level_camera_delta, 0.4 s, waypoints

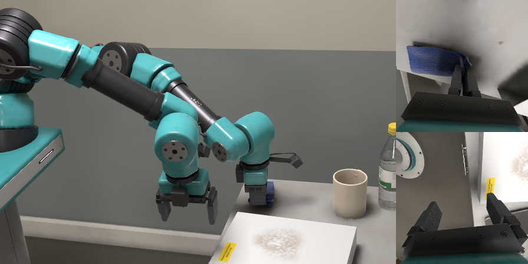R -81 755 1195, 4 99 13, 97 -1 -25, 94. L 78 866 1417, 3 100 6, -12 7 -99, 8. Camera 1643, -4 43 90, 100 8 0

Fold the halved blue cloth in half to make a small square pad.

R500500500500500500500 L501479508470500506497
